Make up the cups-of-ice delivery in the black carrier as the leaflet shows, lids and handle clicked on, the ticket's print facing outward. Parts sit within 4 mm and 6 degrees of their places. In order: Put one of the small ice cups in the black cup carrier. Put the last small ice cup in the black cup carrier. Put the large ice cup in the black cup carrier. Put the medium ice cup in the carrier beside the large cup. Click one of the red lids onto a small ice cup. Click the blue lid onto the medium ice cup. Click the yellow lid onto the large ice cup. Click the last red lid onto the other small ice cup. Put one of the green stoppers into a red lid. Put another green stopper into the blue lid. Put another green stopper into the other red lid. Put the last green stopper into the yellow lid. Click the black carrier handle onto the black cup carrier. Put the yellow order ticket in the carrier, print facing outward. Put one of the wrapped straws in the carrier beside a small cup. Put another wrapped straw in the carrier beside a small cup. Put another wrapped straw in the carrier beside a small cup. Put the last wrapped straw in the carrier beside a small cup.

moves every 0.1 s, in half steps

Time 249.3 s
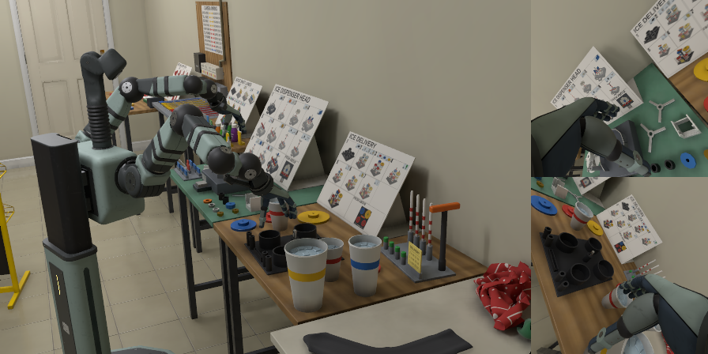C518 R498652621499600500573501569081t513490603i518589604m503590605r489590602e441585643 L462630785499600500427499432081t513510603i518411604m503411605r489410602e375582767

R496498500 L496498500
R496494500 L496494500
R498482501e501488497 L496484500e504488498
R498468501e504472498 L496470500e504470498
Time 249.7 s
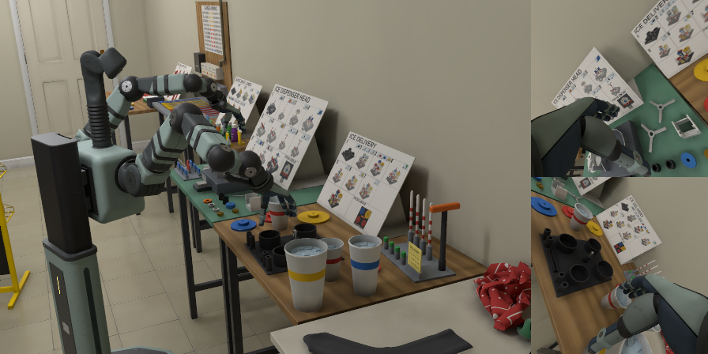C518 R498649621499600500573501569081t513490603i518589604m503590605r489590602e441584643 L462627785499600500427499432081t513510603i518411604m503411605r489410602e375581767

R496454500e502460499 L496456500e504460498
R496446500e498458496 L496446500e505460493
R497446499e498458496 L497446499e504460491
R497454499e501460497 L497454499e504460496
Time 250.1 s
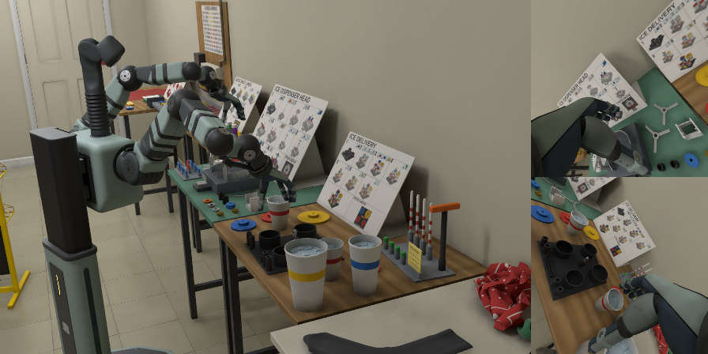C518 R498638621499600500573501569081t513490603i518589604m503590605r489590602e440574643 L462617785499600499427499432081t513510603i518411604m503411605r489410602e375572766

R497456499e501460497 L498456501e504460498
R496454502e501460497 L496456502e504460498
R496456502e502460499 L496458500e504460498
R496458500e504460498 L496458500e504460498
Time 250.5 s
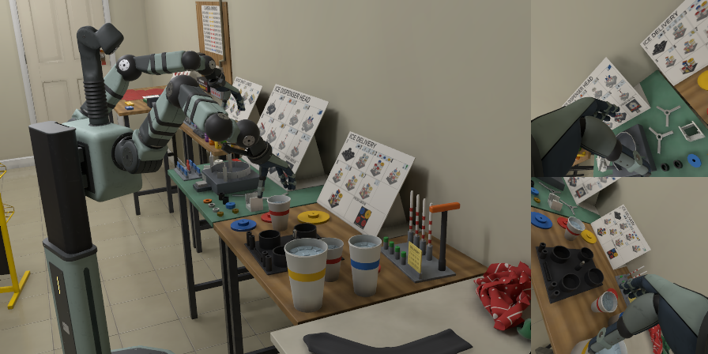C518 R498629621499600500573501569081t513490603i518589604m503590605r489590602e440565643 L462608785499600499427499432081t513510603i518411604m503411605r489410602e375562766

R497458499e504460498 L496456500e504458498
R497460499e504460498 L496460500e502458499
R496470502e506464499 L496470500e504462503
R496484502e506482499 L496484502
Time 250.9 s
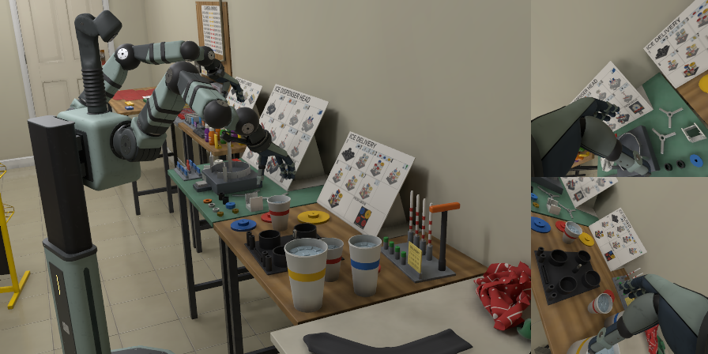C518 R498622621499600500573501569081t513490603i518589604m503590605r489590602e441556643 L462600785499600500427499432081t513510603i518411604m503411605r489410602e375553767

hold
hold
hold
hold
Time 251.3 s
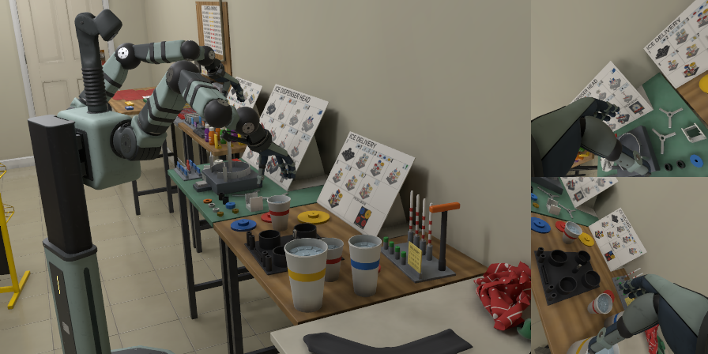C518 R498622621499600500573501569081t513490603i518589604m503590605r489590602e441555643 L463600785499600500427499432081t513510603i518411604m503411605r489410602e375552767

hold
B500498498
B501492494
B502485488
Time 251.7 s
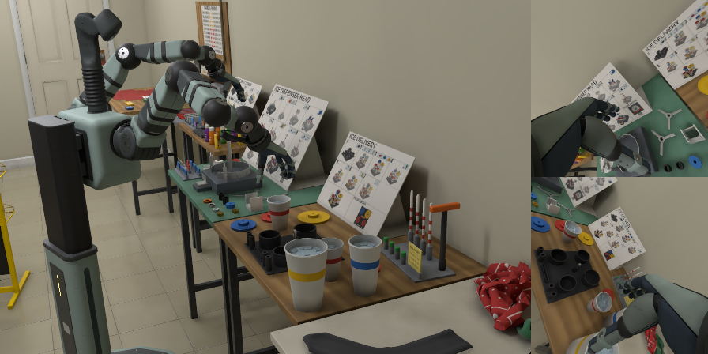C518 R498622619499600500574501568081t513490603i518589604m503590605r489590602e442555642 L464600783500600499426499433081t513510603i518411604m503411605r489410602e377552766

B502479482
B502472477
B503466472
B503461468
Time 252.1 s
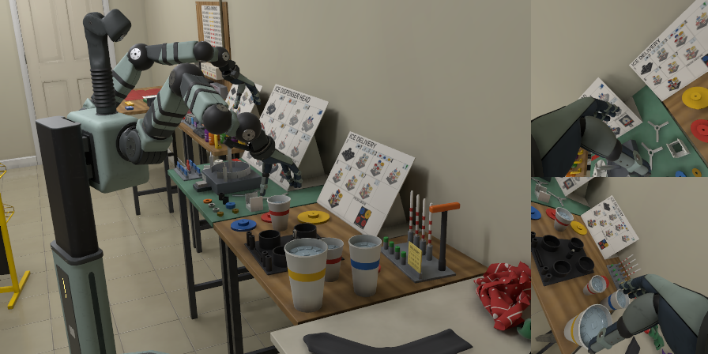C518 R501622599499600500578501562081t513490603i518589604m503590605r489590602e446556628 L480600765499600500421499439081t513510603i518411604m503411605r489410602e389553756

B504457464
B504452461
B504449457
B503446455
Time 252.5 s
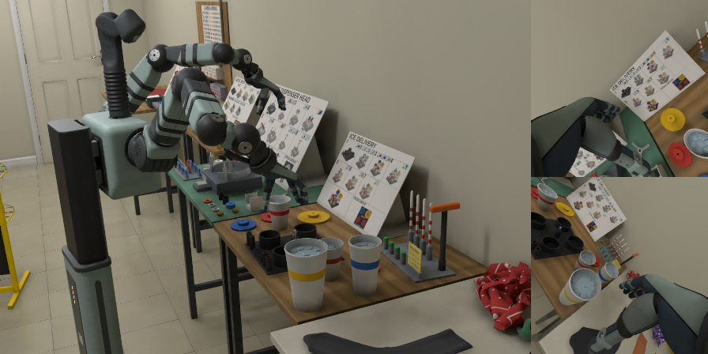C518 R503622568499600500585501552081t513490603i518589604m503590605r489590602e451555604 L501601735499600500414499448081t513510603i518411604m503411605r489410602e409552738

B504443453
B504442453
B504442452
B504442452
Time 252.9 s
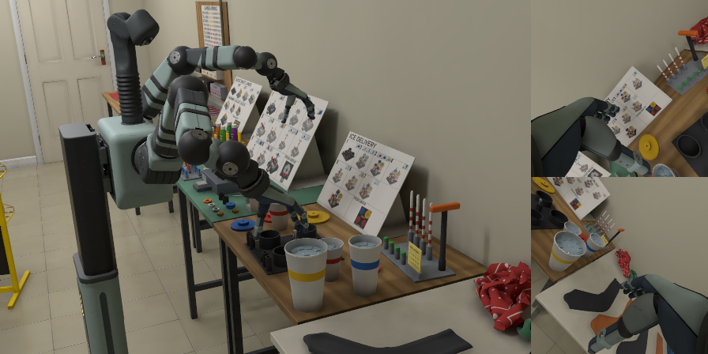C518 R500622530499600501592501540081t513490603i518589604m503590605r489590602e454555573 L522600695499600500408499461081t513510603i518411604m503411605r489410602e431552712

B504443453
B504445455
B504448457
B504451459
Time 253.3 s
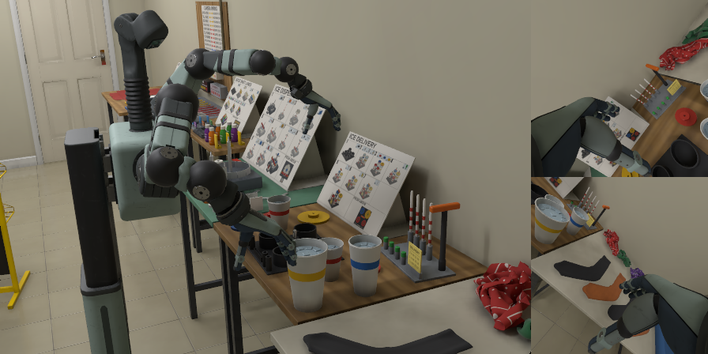C518 R492622495499600501596501527081t513490603i518589604m503590605r489590602e452555544 L536600657499600500404499474081t513510603i518411604m503411605r489410602e448552685

B503455463
B503460467
B503466471
B503471476
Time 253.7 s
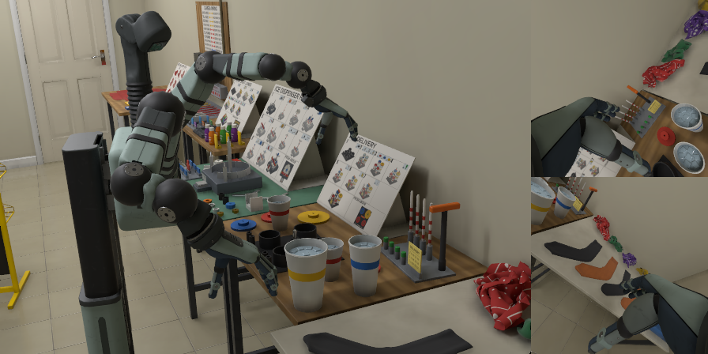C518 R484622471499600501598501518081t513490603i518589604m503590605r489590602e448555523 L543600628499600500401499483081t513510603i518411604m503411605r489410602e459552663

B502477481
B501484486
B501491492
hold
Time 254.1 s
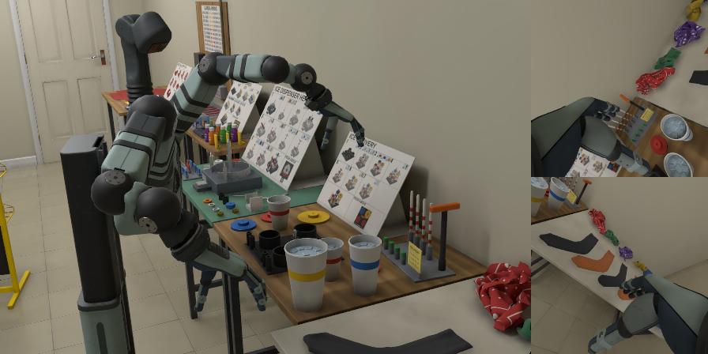C518 R480622463499600501599501514081t513490603i518589604m503590605r489590602e446555514 L544600617499600500401499486081t513510603i518411604m503411605r489410602e462552653

hold
hold
hold
hold
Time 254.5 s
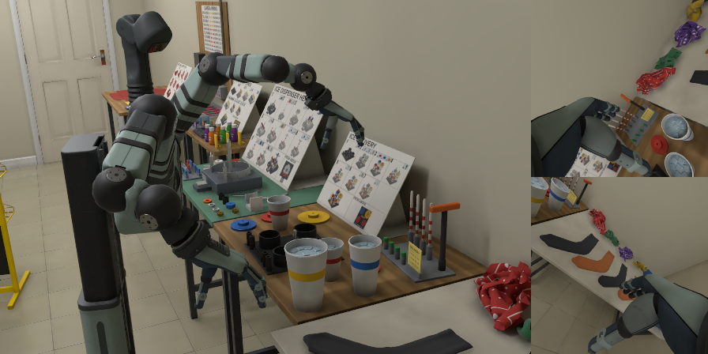C518 R480622464499600501599501515081t513490603i518589604m503590605r489590602e446555514 L544600618499600500401499486081t513510603i518411604m503411605r489410602e463552653

hold
hold
hold
hold
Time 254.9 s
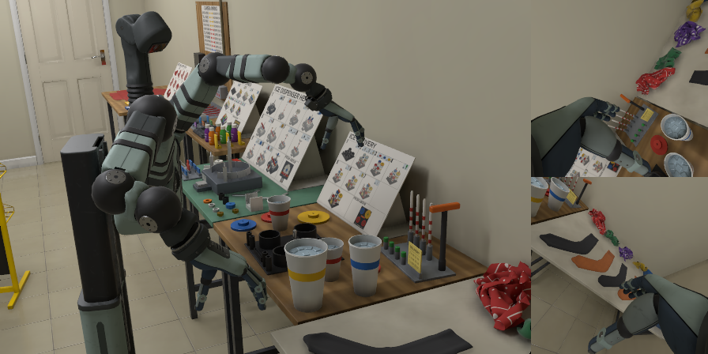C518 R480622463499600501599501515081t513490603i518589604m503590605r489590602e446555514 L544600618499600500401499486081t513510603i518411604m503411605r489410602e463552653

R497498504 Lt500502499i500498499
Lt500507497i500491496m500495498r500498499
Lt498514493i500484491m500487493r500492496
Lt500518488i500482488m500485490r500486491
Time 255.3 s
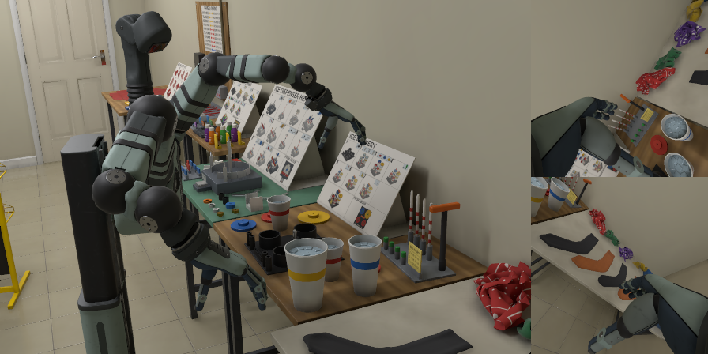C518 R480622463499600501599501515081t513490603i518589604m503590605r489590602e446555514 L544600618499600500401499486081t512520599i518401600m503402601r489405600e463552653

Lt498514489i500486489m500485489r500485489
Lt500507493i500491492m500490492r500490492
Lt501503496i500495495m500494495r500492494
Li500495495r500495496
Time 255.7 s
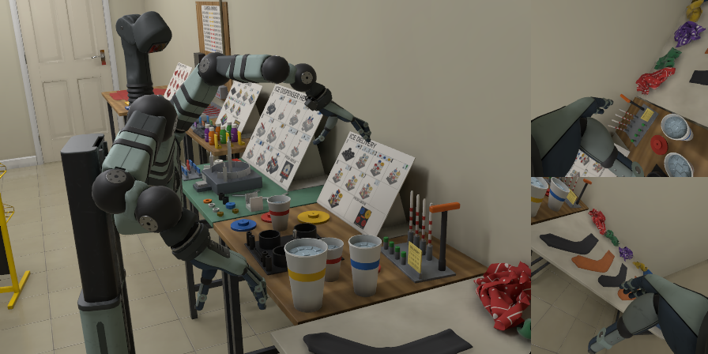C518 R480622463499600501599501515081t513490603i518589604m503590605r489590602e446555514 L544600618499600500401499486081t512530590i517393594m503390592r489391590e463552653

Li500496495
Li500496495
Lt500498502i500502500m500504503r500503503
L491506513500502500500t500498503i500502500m500503503r500503503
L486516530500504500500i501502499
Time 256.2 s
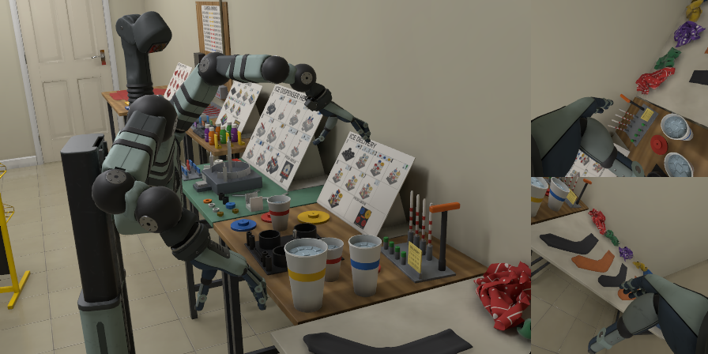C518 R480622463499600501599501515081t513490603i518589604m503590605r489590602e446555514 L544601618499600500401499487081t513530591i517394595m503392593r489391590e463552654

L480528548500508500500t500499501
L473538565500512500500
L466546578500516500500i500499498
L464552583499516498500
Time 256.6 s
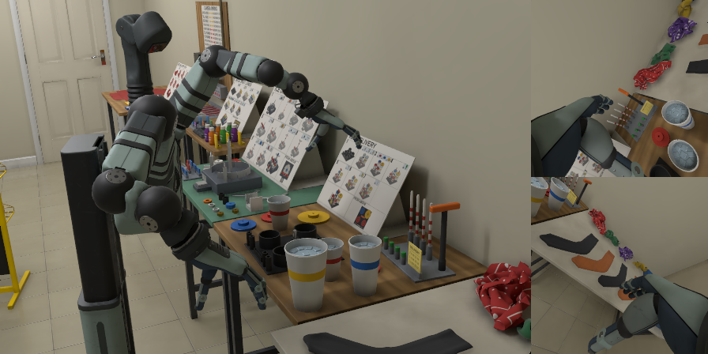C518 R480622463499600501599501515081t513490603i518589604m503590605r489590602e446555514 L539609631499600501400499495081t513528592i518394593m503393594r489392591e461549673

L463554586500516500500
L461556587500516500500
L461556587498516501500
L462554589498516501500
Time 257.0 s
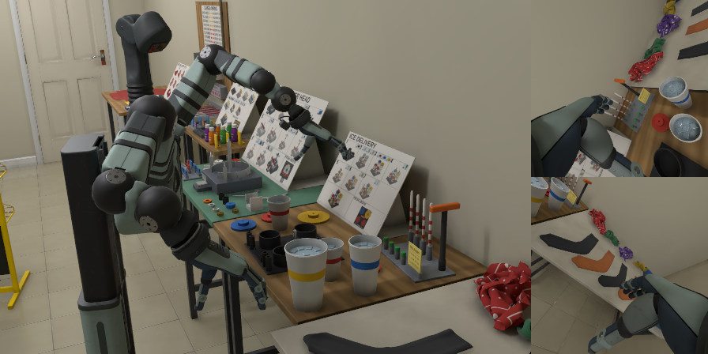C518 R480622463499600501599501515081t513490603i518589604m503590605r489590602e446555513 L533619647500600500400500505081t513528592i518394592m503393594r489392591e457551695

L462554589500516500500e475536596
L461554587500518500500e471544593
L463556586500518500500e466548587
L464556588500516500500e458552582
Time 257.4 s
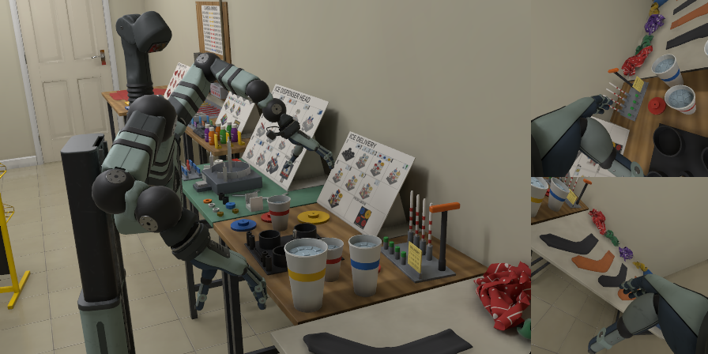C518 R480622463499600501599501515081t513490603i518589604m503590605r489590602e446555513 L524632668500600500402500520081t513528592i518394592m503393594r489392591e450560715

L462556589501516502500e454556577
L461554587500516500500
L463554586500516500500
L463554586500516500500
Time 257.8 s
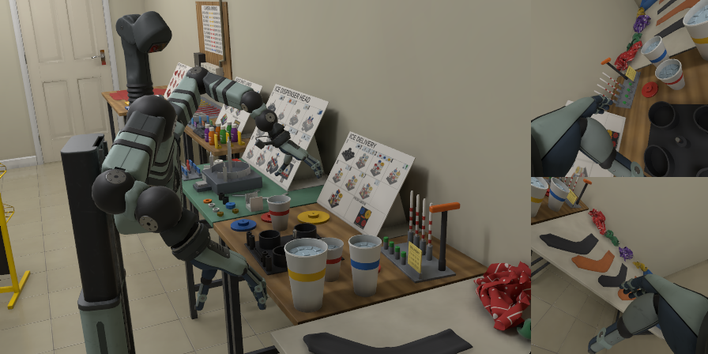C518 R480622463499600501599501515081t513490603i518589604m503590605r489590602e446556513 L516644686500600500405500531081t513528592i518394592m503393594r489392591e438573731

L464554588500516500500
L464554588500516500500
L463556586500518500500
L463556586502516499500
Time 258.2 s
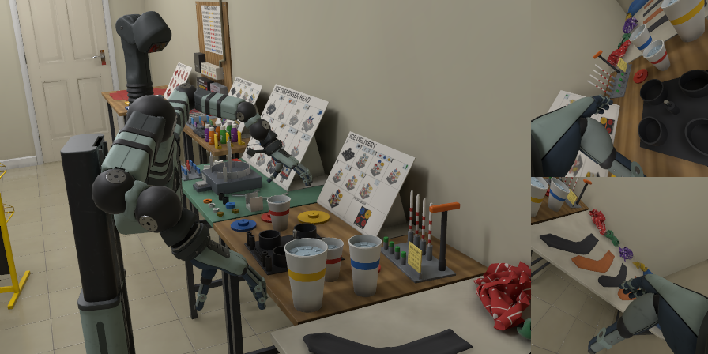C518 R480622463499600501599501515081t513490603i518589604m503590605r489590602e446556513 L509656704500600499409500542081t513528592i518394592m503393594r489392591e425588740

L464554583502516499500
L467548577500516500500
L474538560501512502500
L481528543503508501500
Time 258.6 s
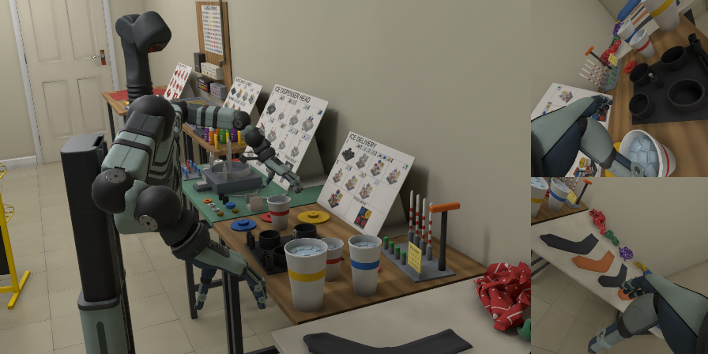C518 R480622464499600501599501515081t513490603i518589604m503590605r489590602e446556513 L503666720500600499414500552081t513528592i518394592m503393594r489392591e417599743

L489516523
L493506513500502500500
L496500504
hold
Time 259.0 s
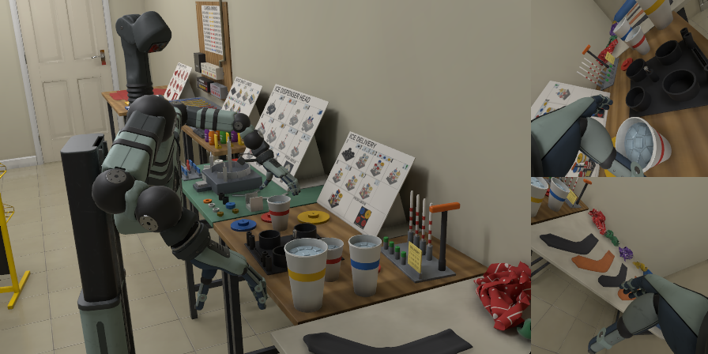C518 R480622464499600501599501515081t513490603i518589604m503590605r489590602e446556513 L501669724500600500416500554081t513528592i518394592m503393594r489392591e416601743

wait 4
L497498499
hold
hold
L496516513t500499501m500502501r500502501
L495534525t500495504i500503503m500506504r500505504
